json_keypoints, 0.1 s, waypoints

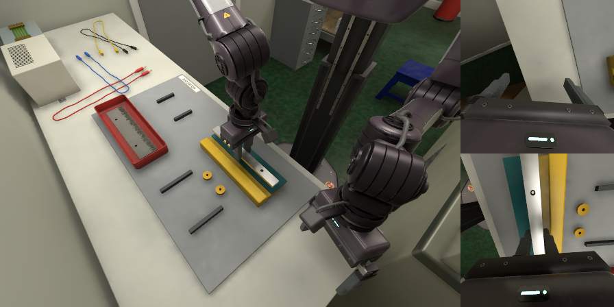R 437 -47 68, 0 0 -100, 99 -16 0, 23. L 549 235 110, 26 8 -96, -53 -82 -21, 110. Base. Camera 734 173 554, -44 -40 -80, -66 75 -1
{"right": {"points": [437.1, -47.4, 188.2, 415.7, -43.7, 68.2, 458.4, -50.8, 68.2]}, "left": {"points": [517.1, 225.8, 225.3, 514.5, 181.5, 96.2, 582.8, 288.6, 123.5]}, "base": [0.0, 0.0, 0.000]}

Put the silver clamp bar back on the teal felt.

{"right": {"points": [437.2, -47.2, 171.1, 426.7, -45.7, 51.1, 446.4, -49.0, 51.0]}, "left": {"points": [517.8, 226.9, 225.4, 514.8, 181.9, 96.6, 582.3, 289.8, 122.8]}, "base": [-0.2, 0.1, 0.000]}
